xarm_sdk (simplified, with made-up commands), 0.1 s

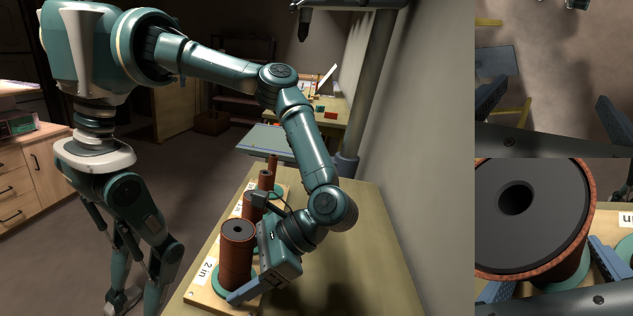R -106 -611 31, -41 55 -73, 80 59 0, 81. L 335 55 241, 0 0 -100, 0 100 0, 110. Base. Camera -367 -781 408, 74 52 -43, 59 -80 6
right.set_servo_cartesian([-106.0, -611.1, 31.2, 180.0, -43.1, 126.4])
right.set_gripper_position(628)
left.set_servo_cartesian([334.7, 55.1, 241.3, -179.9, 0.0, -179.9])
left.set_gripper_position(850)
base.move(0.0, 0.0, 0.0)

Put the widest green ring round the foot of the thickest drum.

right.set_servo_cartesian([-106.0, -611.1, 31.2, 179.7, -43.1, 126.7])
right.set_gripper_position(595)
left.set_servo_cartesian([334.2, 54.3, 241.4, -180.0, 0.0, -179.9])
base.move(0.0, -0.1, 0.0)
